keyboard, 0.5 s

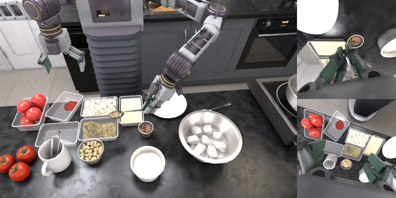R -304 468 587, 0 100 0, 99 0 10, 112. L 8 631 536, -42 90 -7, 37 10 -92, 11. Camera 761, 0 73 68, 100 -1 0

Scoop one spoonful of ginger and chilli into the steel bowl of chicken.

L> d104 r18 s7 i1 q5 l1 x11
